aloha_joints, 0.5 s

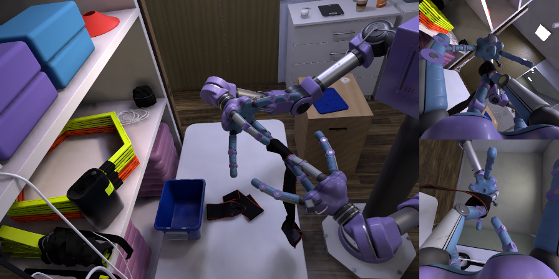R joints 56 14 68 140 -124 29, 704 -129 561, 0 99 -14, 67 10 73, 20, tips 0 -20 179, 146 0 157, 0 20 179, -146 0 157. L joints 44 -6 74 124 -100 157, 689 -59 533, 0 -98 18, 15 17 97, 0, tips 0 9 183, 115 0 177, 0 -8 183, -116 0 177. Camera 1078 303 1140, -30 -66 -69, -83 54 -15
[0.763, -0.106, 1.287, 2.166, -1.754, 2.737, 0.00, 0.000, 0.009, 0.183, 0.115, 0.000, 0.177, 0.000, -0.008, 0.183, -0.116, 0.000, 0.177, 0.976, 0.247, 1.181, 2.437, -2.160, 0.500, 0.10, 0.000, -0.020, 0.179, 0.146, 0.000, 0.157, 0.000, 0.020, 0.179, -0.146, 0.000, 0.157]

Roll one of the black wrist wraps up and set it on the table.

[0.763, -0.106, 1.287, 2.166, -1.754, 2.737, 0.00, 0.000, -0.006, 0.175, 0.115, 0.000, 0.177, 0.000, 0.010, 0.174, -0.116, 0.000, 0.177, 0.965, 0.245, 1.150, 2.429, -2.164, 1.464, 0.10, 0.000, -0.020, 0.179, 0.146, 0.000, 0.157, 0.000, 0.019, 0.179, -0.146, 0.000, 0.158]
